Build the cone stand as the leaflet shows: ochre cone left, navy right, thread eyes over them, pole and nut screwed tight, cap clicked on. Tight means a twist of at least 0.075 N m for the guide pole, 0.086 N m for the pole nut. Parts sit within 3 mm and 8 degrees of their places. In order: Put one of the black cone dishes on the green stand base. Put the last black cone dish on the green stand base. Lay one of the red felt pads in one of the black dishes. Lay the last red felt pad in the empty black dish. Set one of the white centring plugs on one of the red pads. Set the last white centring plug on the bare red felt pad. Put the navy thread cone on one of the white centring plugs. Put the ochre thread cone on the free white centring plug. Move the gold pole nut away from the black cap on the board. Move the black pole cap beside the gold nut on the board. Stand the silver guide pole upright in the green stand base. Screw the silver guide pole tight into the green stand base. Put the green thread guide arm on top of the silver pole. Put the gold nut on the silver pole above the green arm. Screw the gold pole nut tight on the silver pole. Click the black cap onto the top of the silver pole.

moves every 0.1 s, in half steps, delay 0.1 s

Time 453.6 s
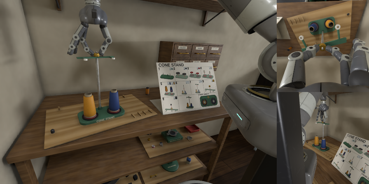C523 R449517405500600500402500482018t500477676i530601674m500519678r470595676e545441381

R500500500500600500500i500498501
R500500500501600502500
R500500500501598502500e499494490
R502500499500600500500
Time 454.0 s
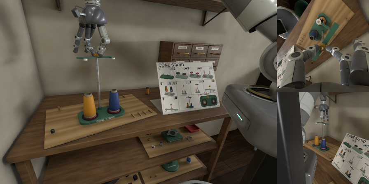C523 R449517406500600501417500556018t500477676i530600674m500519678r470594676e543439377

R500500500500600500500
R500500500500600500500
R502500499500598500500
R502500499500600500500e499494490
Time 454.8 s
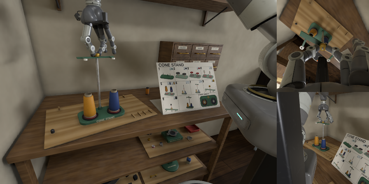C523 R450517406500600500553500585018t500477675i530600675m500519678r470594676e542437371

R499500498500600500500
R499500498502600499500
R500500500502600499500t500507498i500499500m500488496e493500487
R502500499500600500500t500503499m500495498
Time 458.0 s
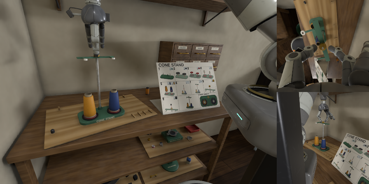C523 R450517406500600500465500594036t500469676i530624657m500528678r470624657e543438374

R499500498500402500500
R500500500500402500500e507506519
R500500500500400500500
R500500500500400500500
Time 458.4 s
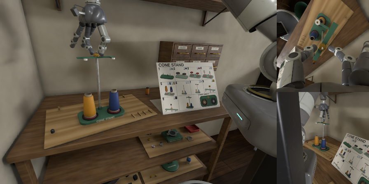C523 R449516405500600500410500543036t500469676i530624657m500528678r470624657e544439377

R499500498500400500500
R501500497500402500500
R502500499500402500500
R500500500500400500500e504510518
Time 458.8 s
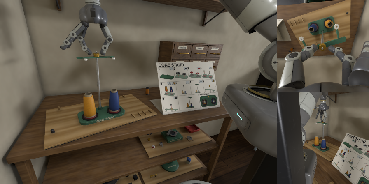C523 R449517405500600500405500468036t500469676i530624657m500528678r470624657e545440380

R500500500500400500500
R500500500499402498500
R502500499500402500500
R500500500500402500500
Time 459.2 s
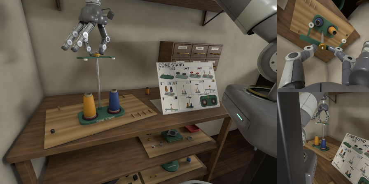C523 R449516405500600500454500411036t500469676i530624657m500528678r470624657e546442383

R502500499502402499500t500505500m500495500e503508516
R500500500500404500500
R500502500500414500500t500505500m500495500
R501504502500450500500t500505500m500495500
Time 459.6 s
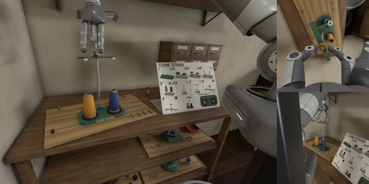C523 R450517405500600500526500404028t500473676i530624657m500525678r470624657e547443386

R500506500t500505500m500495500
Rt500505500m500495500
Rt500501500m500499500
R501502497500500500500t500504498i500498502m500492497r500498502
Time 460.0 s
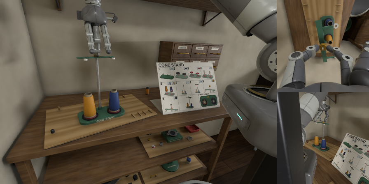C523 R450517405500600500540500408021t500476676i530624657m500521679r470624657e547444387

Rt500509497i500493506m500486495r500494505
Rt500512496m500482493r500493506
R500500500t500512496i500493506r500492506
Rt500512496i500492506r500492506
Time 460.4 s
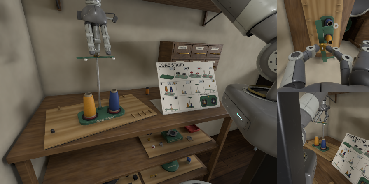C523 R450517405500600500540500408019t500477676i530619662m500519678r470619661e547443387

Ri500492506r500492506
Ri500492506r500492505
Ri500492505r500492505
R500500500500510500500r500492505
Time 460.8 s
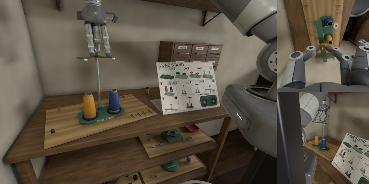C523 R450517405500600500540500408019t500477676i530611669m500519678r470610668e547444387

R500500500500546500500i500498501r500492505
R499500498500582500500i500496502r500492505
R499500498500598500500i500495502r500492504e497496491
R500500500500600500500
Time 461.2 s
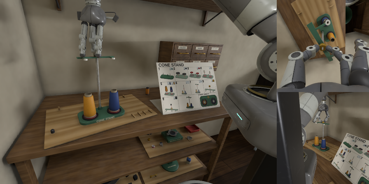C523 R450517405500600500498500400019t500477676i530605672m500519678r470600674e546443386

R500500500500600500500i500495502
R499500498500600500500i500494503r500497501
R500500500500600500500
R500500500498600501500e497494492
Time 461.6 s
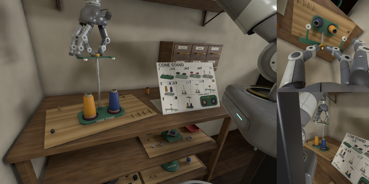C523 R449517405500600501429500430019t500477676i530598675m500519678r470595676e545441383

R500500500500600500500
R500502500500600500500
R500500500501598502500
R500500500501598502500
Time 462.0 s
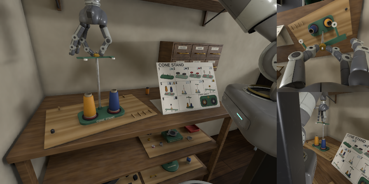C523 R449517405500600500400500500019t500477676i530595676m500519678r470594676e544440380

R500500500500600500500e497498491
R500500500500600500500
R500502500500600500500
R502500499500600500500
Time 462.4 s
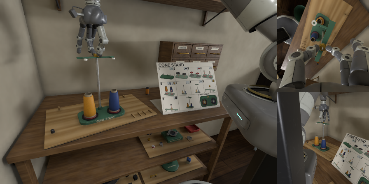C523 R450517406500600500428500569019t500477676i530595676m500519678r470594676e543439377

R500500500501598502500
R500500500501598502500
R502500499500600500500
R500502500500600500500e497498491
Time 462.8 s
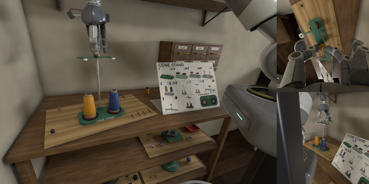C523 R450517406500600500496500600019t500477676i530595676m500519678r470594676e542438373

R500500500500600500500
R502500499500600500500
R502502499502598499500
R501502497502600499500
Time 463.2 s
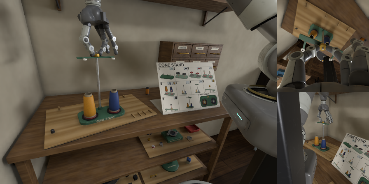C523 R450517405500600500566500575019t500477676i530595676m500519678r470594676e541437370

R500500500500600500500
R498502501500600500500e496498489
R500502500500600500500
R501502504502600499500
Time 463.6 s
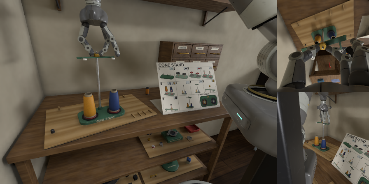C523 R450517404500600499600500508017t500478675i530595676m500519678r470594676e540436366

R500502506502578499500
R501502510502538499500
hold
R504504511
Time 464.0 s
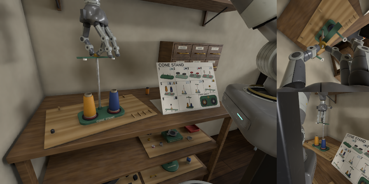C523 R449517404500600499593500463014t500479675i530595676m500516677r470594676e538436363

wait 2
R504502511t500505498m500493498
Rt500501500m500499500
Rt500498500m500501500
R505502509t500497500m500502500
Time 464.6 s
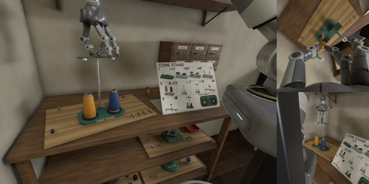C523 R449517404500600499593500463016t500478675i530595676m500517677r470594676e538436363

Rt500496500m500503500
R502500506t500493500i500508496m500508500r500509496
Rt500492500i500517491m500509500r500519490
Ri500521487r500520489
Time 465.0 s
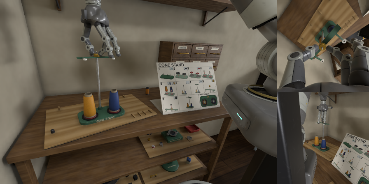C523 R450517405500600500593500463025t500474676i530596676m500522678r470596676e539436363

Rt500498500i500519487m500503500r500517489
Ri500513490r500513490
Ri500509493r500509492
Ri500506495r500506494
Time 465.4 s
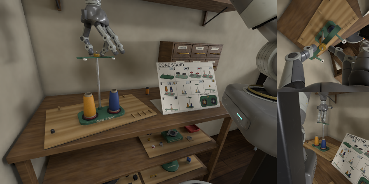C523 R450517405500600500593500463037t500468676i530619662m500528678r470618663e539436363

R499496498500498500500r500504497
R496474489502494499500
R490452472503484497500t500504500m500497500
R478448436506466494500m500496500
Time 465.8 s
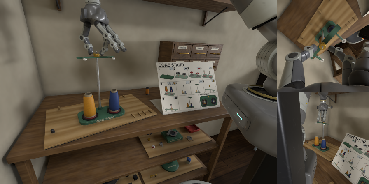C523 R450515404500600500594500465036t500469676i530624657m500528678r470625657e539436363

R465460406510448492500t500504500
R457472388514438491500t500501500
R457480384514436493500t500505499i500496503m500492498r500497503e481506452
R458488386515436495500t500501500i500499500m500498500r500499500e485504452
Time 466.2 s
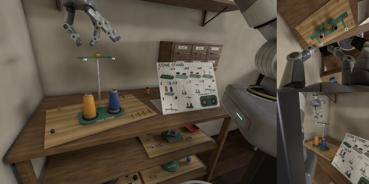C523 R443506386504600508600496500029t500473676i530625657m500525678r470625657e535436354

R458488387516436497500t500506499i500496503m500492498r500497502e487500451
R456494386515438499500t500501500i500503498m500500501r500501499e489500451
R452506392511444502500t500499501m500503501r500503498e487508456
R442534421503470503500t500498501e465532472
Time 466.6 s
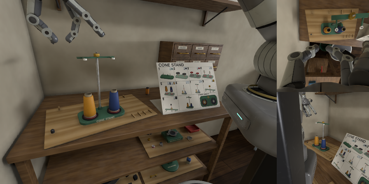C523 R433503361499598521588491547019t500476675i530622659m500519676r470622659e532436344

R437560454492502503500
R441580495484542502500
R453586529477572502500
R466596542478576503500
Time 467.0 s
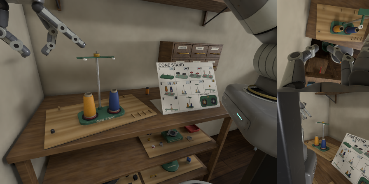C523 R420515350498598518588493547025t500475676i530625657m500523678r470625657e521448340

R476606540480564505500
R484600527487546505500
R491588518492530503500
R495572510495518504500
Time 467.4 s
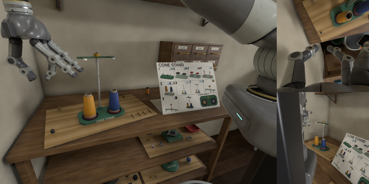C523 R415536357502600504600498503026t500475676i530625657m500523678r470625657e512463346

R497560510497510503500
R498552507497508503500e498510518
R498552505499506503500
R497552503498506501500
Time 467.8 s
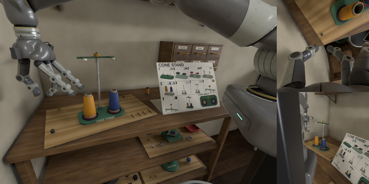C523 R414551358501600501600499493026t500475676i530625657m500523678r470625657e510466349

R499554503498504501500
R499552503499504503500
R501552502
R501552502500502500500
